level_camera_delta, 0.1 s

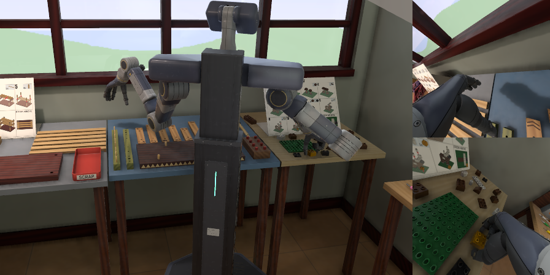R 519 786 1704, -4 100 8, 92 0 38, 28, tips 15 17 125, 15 77 125, 6 43 74, -10 40 66, -22 39 60. L -424 637 1937, 0 100 0, 78 0 -63, 96, tips 15 12 123, 21 -106 124, 4 -106 125, -13 -107 122, -28 -104 102. Base. Camera 804, 1 39 92, 100 -3 0

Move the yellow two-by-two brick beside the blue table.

R500500500500500500491t500509500i500492500m500500500r500500500l500500500 L500500500 B500500500
